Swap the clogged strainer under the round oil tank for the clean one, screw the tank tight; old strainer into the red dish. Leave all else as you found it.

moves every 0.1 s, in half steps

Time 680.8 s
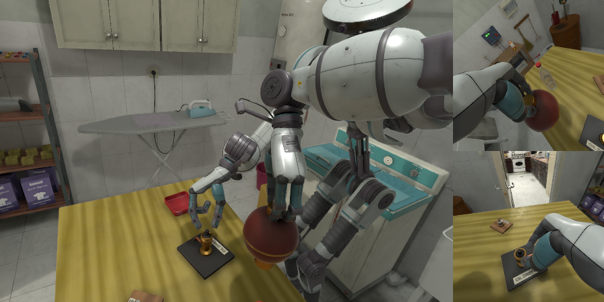C528 R496635395511584447401508493013t522535654i523582655m509554593e537645524 L534587360501600500486500599027t522467653i531419655m506420654e609493316

hold
L500498500
R501500498
R502500493
R503500489
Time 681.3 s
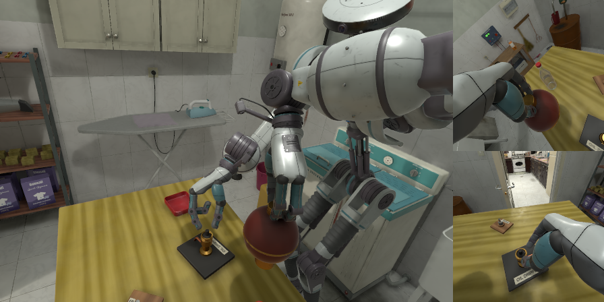C528 R496635394511584447401508493013t522535654i523582655m509554593e537645523 L534587360501600500486500599027t522467653i531419655m506420654e609493316

R503500489
R501500489
R501500489
R501500489
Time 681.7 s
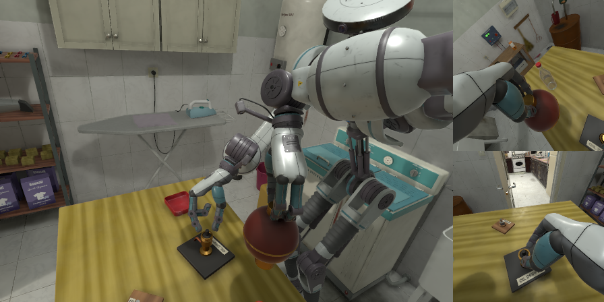C528 R496635392511584447401508493013t522535654i523582655m509554593e537645521 L534587360501600500486500599027t522467653i531419655m506420654e609493316

R503500489
R501502489
R500504492
R498508494
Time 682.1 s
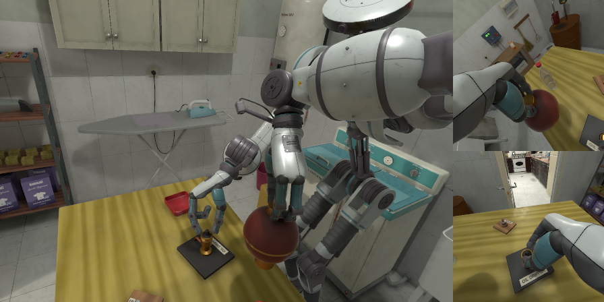C528 R496635390511584447401508493013t522535654i523582655m509554593e537645519 L534587360501600500486500599027t522467653i531419655m506420654e609493316

R496510495
R497510497
R496510499
R496510499
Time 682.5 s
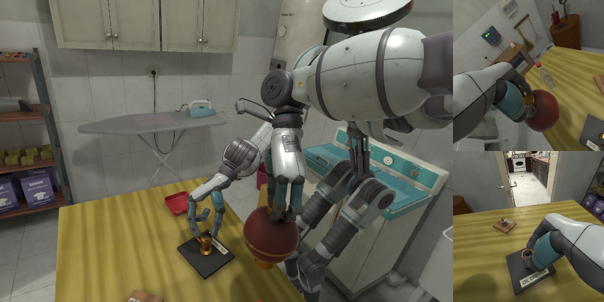C528 R496637389511584447401508493014t522534654i523582655m509554593e537646519 L534587360501600500486500599027t522467653i531419655m506420654e609493316

R496510499
R500500500t499500499
R502498501
Rt498501499 Lt507461485i498527489
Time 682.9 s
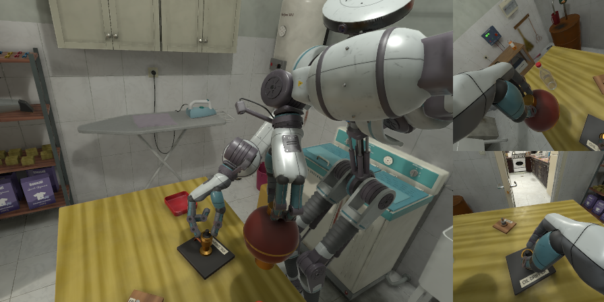C528 R496637389511584447401508493014t522534653i523582655m509554593e538646519 L534587360501600500486500599027t522467653i531419655m506420654e609493316

Rt498500500
hold
hold
R504496501t499501500
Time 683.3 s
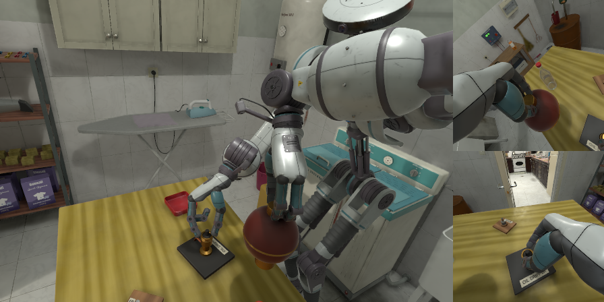C528 R496637389511584447401508493014t521534653i523582655m509554593e538646519 L534587360501600500486500599027t523467653i530419655m506421654e609493316

R506494500
hold
Rt501500500 Lt504462485m500509496
hold
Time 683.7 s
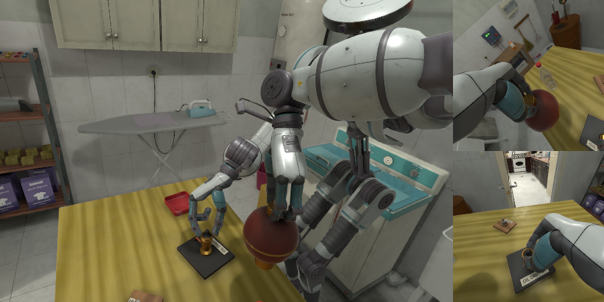C528 R497636389511584447401508493013t521535653i523582655m509554593e538646518 L534587360501600500486500599027t523467653i530419655m505421654e609493316

hold
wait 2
R501498502
Lt503462485
hold
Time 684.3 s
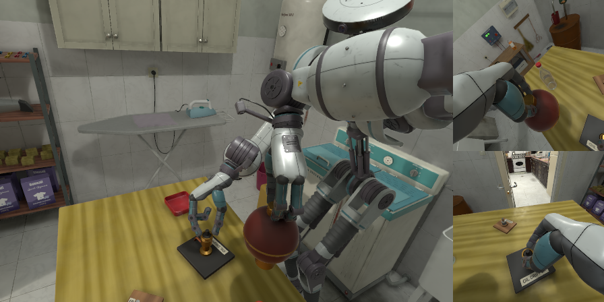C528 R497636389511584447401508493014t521535653i523582655m509554593e538646519 L534587360501600500486500599027t523467653i530418655m505421654e609493316

hold
R499498498t500503500i500497500
R497498497t500504500i500495500
Rt500504500
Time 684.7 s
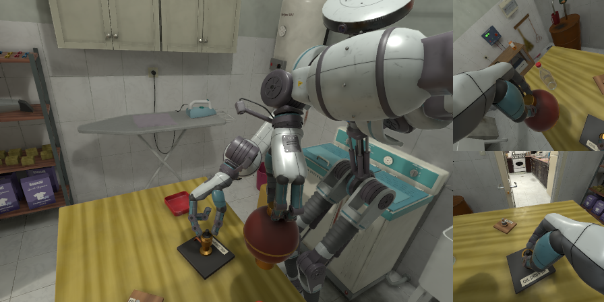C528 R496636389511584447401508493012t522536653i523581655m509554593e538646518 L534587360501600500486500599027t523467653i530418655m505421654e609493316

R500500500t500504500i501495500 Lt503462486m502510497
Rt500504500i501495500
Rt500504500i501495500
Rt499504500i500495500
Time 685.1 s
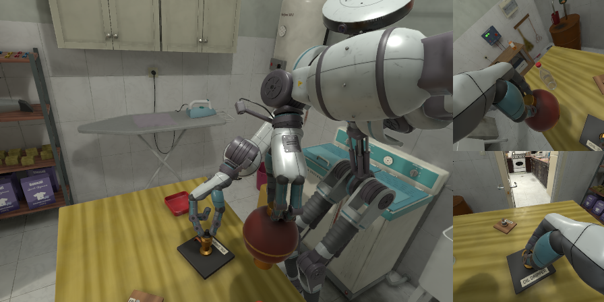C528 R496636389511584447401508493003t522541653i524574655m509554593e538646518 L534587360501600500486500599027t522467653i530419655m506420655e609493316

Rt500504500i499500500
Rt500503499i500496499m500500499
Rt501509497i502490496m500500496
Rt501514495i503483494
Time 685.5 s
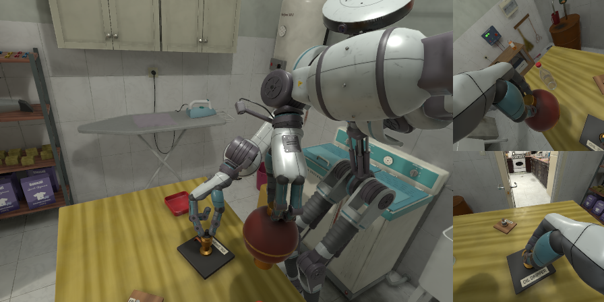C528 R496636389510584447401508493001t522543653i524574655m509554592e538646518 L534587360501600500486500599027t522467653i530419655m506420655e609493316

Rt501516494i503482493m500500496 Lt502462486i499528489
Rm500500496
Rm500500496
Rm500500496
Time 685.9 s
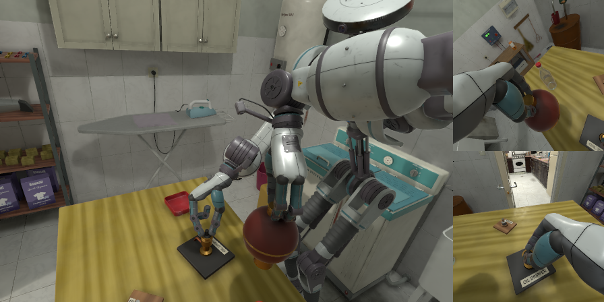C528 R496636389510584447401508494001t522543653i524574655m509555586e538646518 L534587360501600500486500599027t521467653i530419655m506420655e609493316

Rm500500496
Rt502516495
Rt501512497i502487496m500500501
Rt501504499i501496498
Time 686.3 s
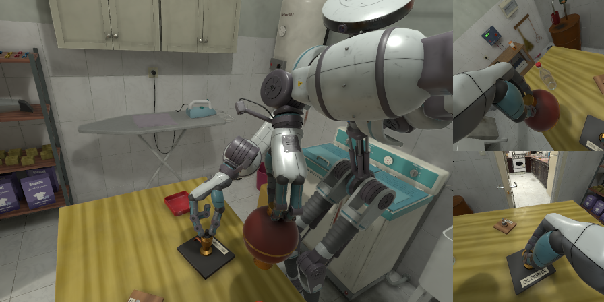C528 R496636389511584447401508493001t521543653i524574655m509555584e538646518 L534587360501600500486500599027t521467653i530419655m506420655e609493316

Rt500498500i500502500m500500509
Rt500497500i500503500
R500500500t499496500i499503500m500500506
Rt500498500
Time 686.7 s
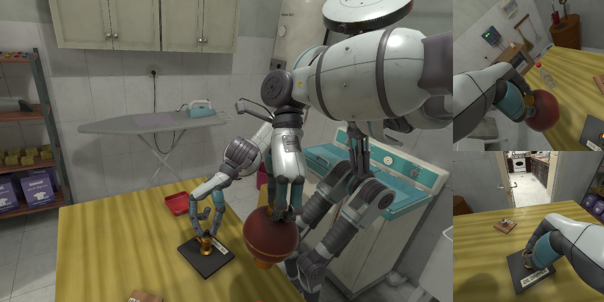C528 R496636389511584447401508493006t521539653i524576655m509554592e538646518 L534587360501600500486500599027t521467653i530419655m506420655e609493316

R501498502m500500501
R501496502
hold
Ri500499500
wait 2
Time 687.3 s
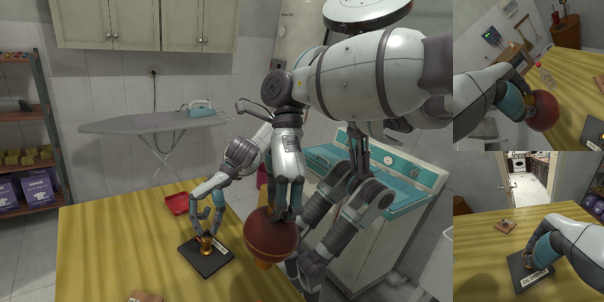C528 R496635389511584447401508493006t521539653i524576655m509554592e538646518 L534587360501600500486500599027t521467653i530419655m506420655e609493316

Rt500502500i500498500
Rt500504500i500496500
hold
Rt500503500i501495500
Rt500499500i500499500
Rt500503499i501495498m500500499
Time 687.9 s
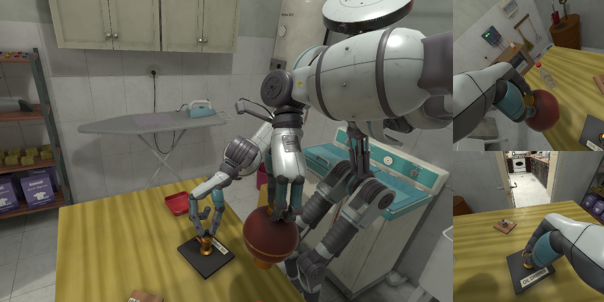C528 R496635389510584447401508493002t521542653i524573655m509554592e537646518 L534587360501600500486500599027t521467653i530419655m506420655e609493316

Rt501509497i502489496m500500496
Rt502516495i503483494
Ri503483494m500500496
Rm500500496
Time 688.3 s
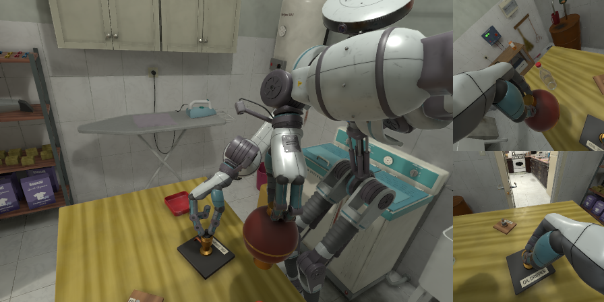C528 R496636389510584447401508494000t522545652i524573655m509555588e537646518 L534587360501600500486500599027t521467653i530419655m506420655e609493316

Rt501514496i503482494m500500496
Rm500500496
Rm500500496
Rm500500496
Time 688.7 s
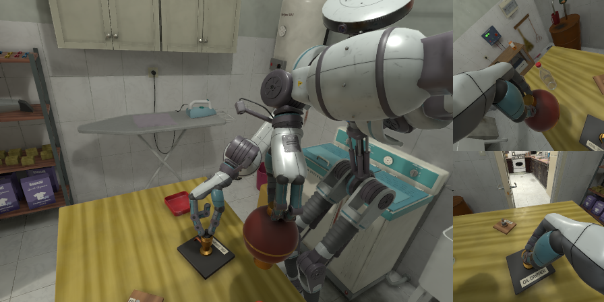C528 R496636389510584447401508494000t522545652i525573655m509555583e538646518 L534587360501600500486500599027t521467653i530419655m506420655e609493316

Rm500500496
Rm500501497
hold
hold
R502492499
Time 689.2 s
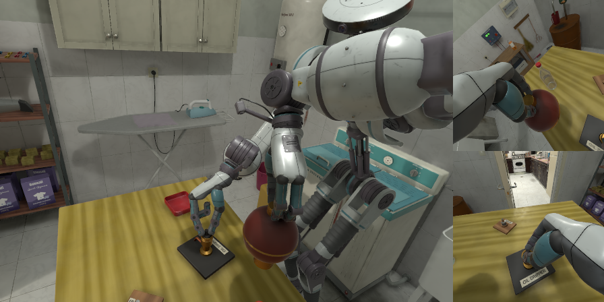C528 R496636389510584447401508494000t522545652i525573655m509556579e538646518 L534587360501600500486500599027t521467653i530419655m506420655e609493316

R502482499498498501500
R502472499497498503500t501515495e471484508
R501466502495500506500e453472518
R499458504e460474512
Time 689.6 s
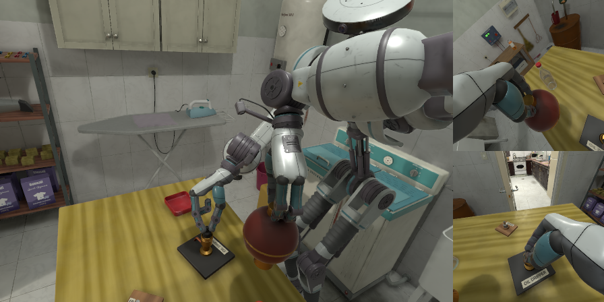C528 R496631389508584446400506493000t520546652i525570655m509556579e533643520 L534587360501600500486500599027t521467653i530419655m506420655e609494316

R501458504497498503500e479484500
R501472502t505515495i502484494e491494498
Re498500501
R500500500
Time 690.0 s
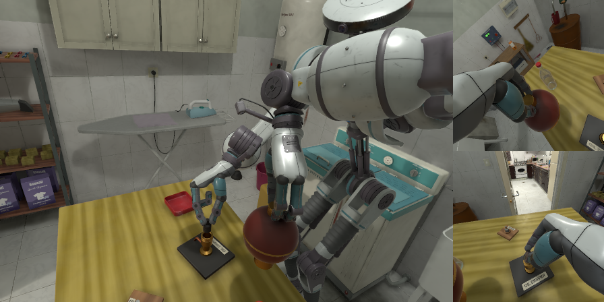C528 R496626389508583445400504492000t520546652i525570655m509556579e530641519 L534587360501600500486500599027t521467653i530419655m506420655e609493316

hold
R501498502
R498486507
R492476517
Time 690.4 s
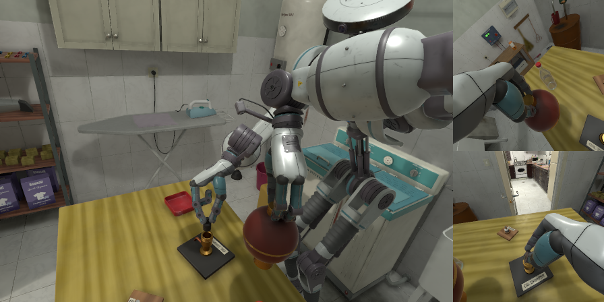C528 R496624390508583445400504492000t520546652i525570655m509556579e530641519 L534587360501600500486500599027t521467653i530419655m506420655e609493316

R482484539
R472502560e495498562
R459514581500502500500e498498588
R454514592e502494599
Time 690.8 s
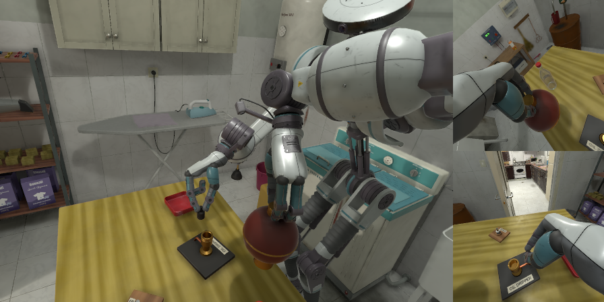C528 R489624403507583445400504493000t520546652i525570655m509556579e528640530 L534587360501600500486500599027t521467653i530419655m506420655e609494316

R451516597e507492604
R453516597t505516495e509488604
R453516597e511486603
R453516597e515482602
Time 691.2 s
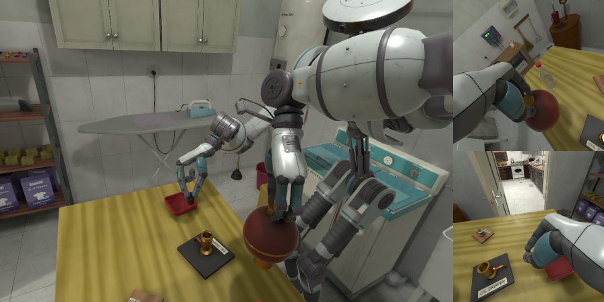C528 R480628423507583445400504493000t520546652i525570655m509556579e530637551 L534587360501600500486500599027t521467653i530419655m506420655e609493316

R453520595e518478599
R453524591501502502500e521476596
R462538576e528482581
R473548558e530490562
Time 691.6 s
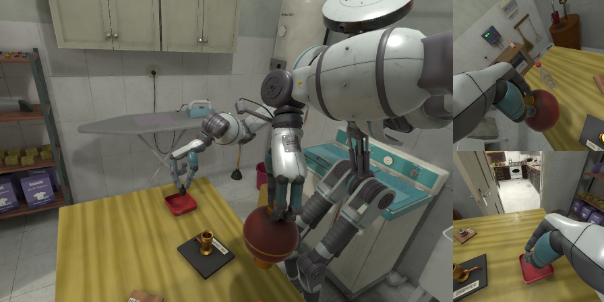C528 R471634440506583445400503494000t520546652i525570655m509556579e534633570 L534587360501600500486500599027t521467653i530419655m506420655e609493316

R484548532e528500538
R494542514e520506519
R499524502e512506505
Rt506516495e505502503
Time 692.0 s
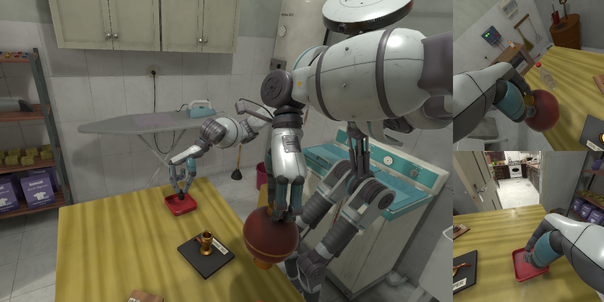C528 R469641443506583445400504494000t520546652i525570655m509556579e539633575 L534587360501600500486500599027t521467653i530419655m506420655e609494316

Lt502463486m500511495
R500500500
hold
R500504500
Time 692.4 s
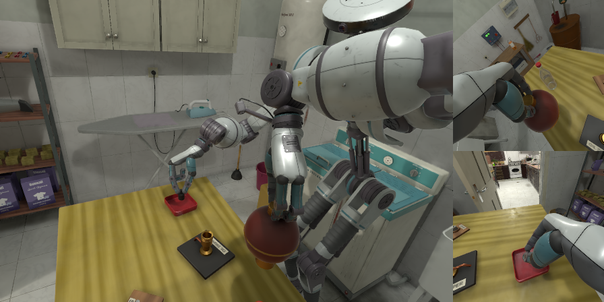C528 R469641443506583445400503494000t522546652i525570655m509556579e539633575 L534587360501600500486500599027t519467653i529419655m505420654e609493316

R500506500
R500510500
R500510500
R502510499
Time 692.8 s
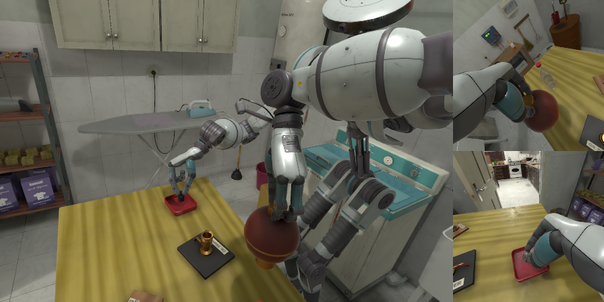C528 R469643443506583445400503494000t522546652i525570655m509556579e539634575 L534587360501600500486500599027t519467653i529419655m505420654e609493316

R502508499
R502508499
R501510502
R501510502
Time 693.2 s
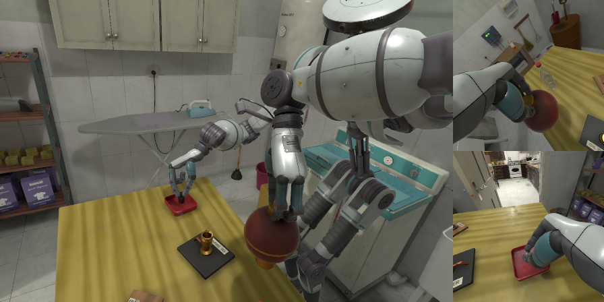C528 R469645443506583445400503494000t522546652i525570655m509556579e540634575 L534587360501600500486500599027t519467653i529419655m505420654e609493316

R500510500
R500512500
R500512500
R500512500
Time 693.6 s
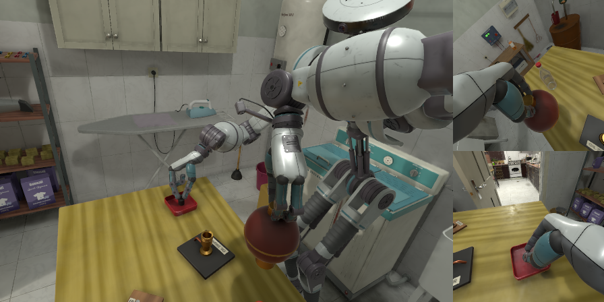C528 R469647443506583445400503494000t522546652i525570655m509556579e542635575 L534587360501600500486500599027t519467653i529419655m505420654e609493316

R500510500 Lt505463486
R500512500
R500512500i502485495
R501496502
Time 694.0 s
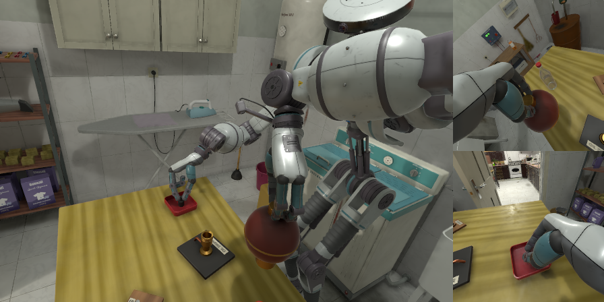C528 R469649443506583445400503494000t522545653i525570655m509556579e542635575 L534587360501600500486500599027t519467653i529419655m505420654e609493316

hold
hold
hold
hold
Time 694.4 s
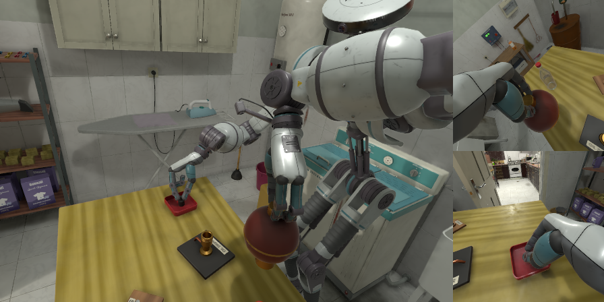C528 R469648443506583445400503494000t522546653i525571655m509556579e542635575 L534587360501600500486500599027t519467653i529419655m505420654e609493316

hold
R501498502
hold
R500498500
hold
R500502500t503514495i502486495
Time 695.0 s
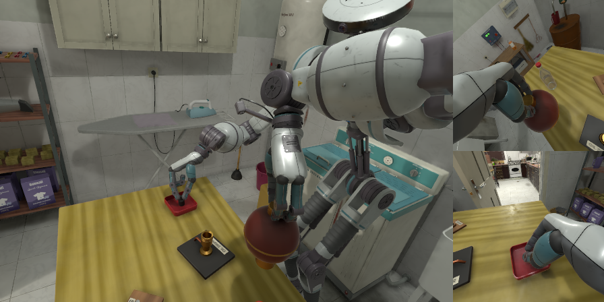C528 R469648443506583445400503494000t522546653i525571655m509556579e542635575 L534587360501600500486500599027t519467653i529419655m505420654e609493316

R500502500t501506498i501494498
Rt500499500i500501500
Lt506463486
Ri500501500
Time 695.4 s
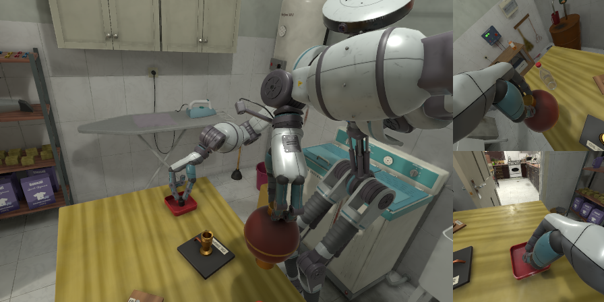C528 R469648443506583445400503494000t522544653i524573655m509556579e542635575 L534587360501600500486500599027t520467653i529419655m505420654e609493316

Rt501499500
Rt501498500i500502500
Rt500493500i499507499m500500502
Rt500491500i499509499m500498505
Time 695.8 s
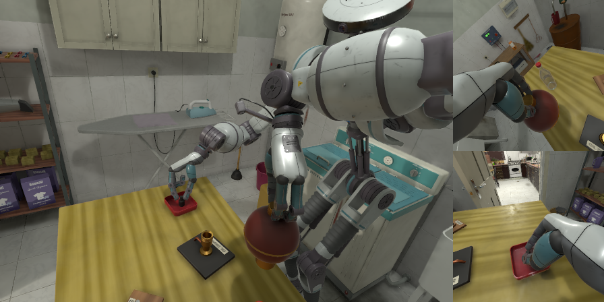C528 R469648443506583445400503494004t523541653i524575655m509556579e542635575 L534587360501600500486500599027t520467653i529419655m505420654e609493316

Rt499493500i499506500m500499504
Rt499497500m500499508
Rm500501506
Rm500501505
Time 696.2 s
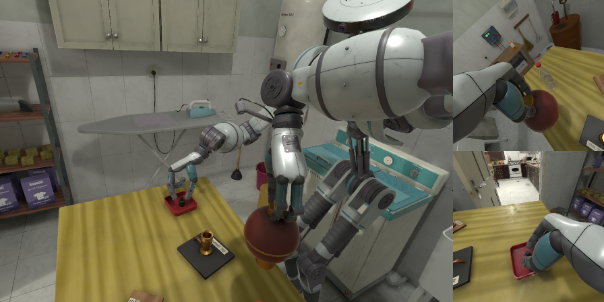C528 R469648443506583445400503494013t521535653i523581655m509555588e542635575 L534587360501600500486500599027t520467653i529419655m505420654e609493316

R500492500m500500503
R502482499m500500503
R500468494
R498456486m500500502
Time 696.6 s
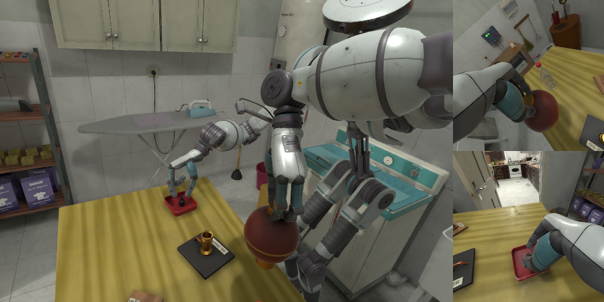C528 R469644443506583445400503494013t521535653i523581655m509555591e541635575 L534587360501600500486500599027t520467653i529419655m505420654e609493316

R495458462498500499500
R491472434
R488486410e464514412
R485492398498500501500e464514404
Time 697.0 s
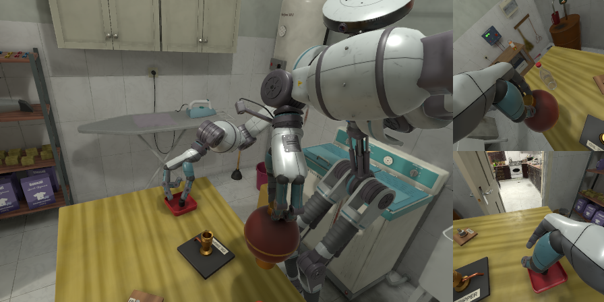C528 R467638428507582444400504494013t521535653i523581655m509554592e534637562 L534587360501600500486501599027t520467653i529419655m505420654e609493316

R486498396e469512401
R488500395e475512399
R486496396498500501500e479506398
R486498396496502501500e481502399
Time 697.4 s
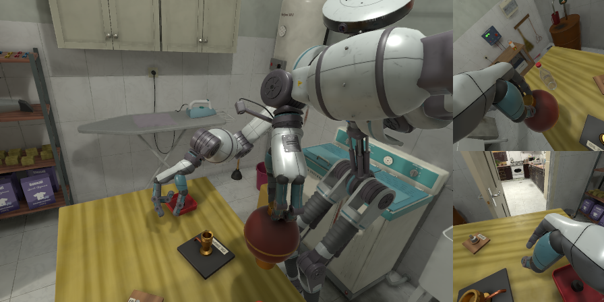C528 R464638406507582443400504494013t521535653i523581655m509554592e528638541 L534587360501600500486501599027t520467653i529419655m505420654e609493316

R486500394496502499500e482498403
R486498394
R486498394
R486498396496500501500
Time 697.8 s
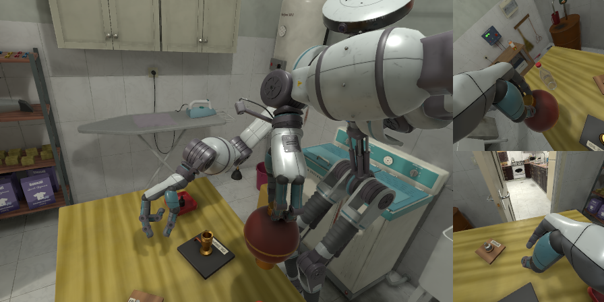C528 R461638384508581442400505494013t521535653i523581655m509554592e525637520 L534587360501600500486501599027t520467653i529419655m505420654e609493316

R486498396e490484409
R486498396496502501500e488478410
R487500398
R486500400
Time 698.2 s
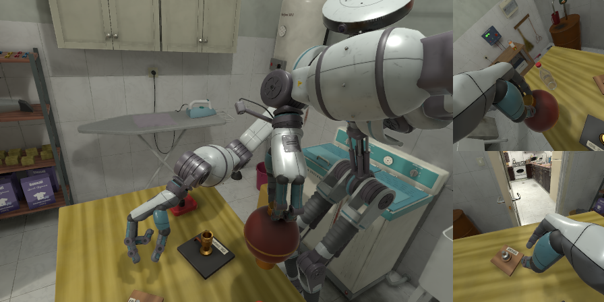C528 R459638363508580440400505494013t521535653i523581655m509554592e523633501 L534587360501600500486501599027t520467653i529419655m505420654e609493316

R487506412498500501500
R491518426e493472446
R492528452496502501500e481474478
R493532477e485484498
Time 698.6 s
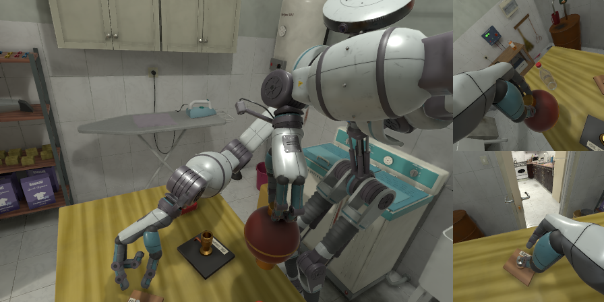C528 R457640349508579440400505494013t521535653i523581655m509554592e521627488 L534587360501600500486500599027t520467653i529419655m505420654e609493316

R496526495
hold
R501500502500500500500
R501500502
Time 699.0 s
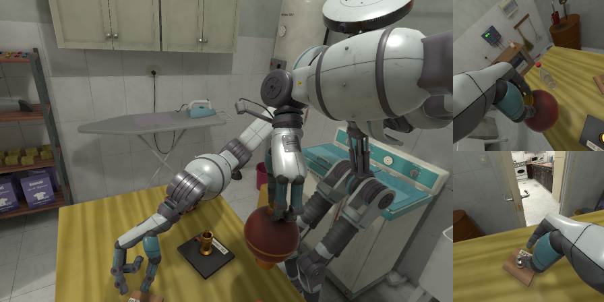C528 R457644348507579439400505494013t521535653i523581655m509554592e520626489 L534587360501600500486500599027t520467653i529419655m505420654e609493316

hold
R507504496
R516506489
R518510482e503498489
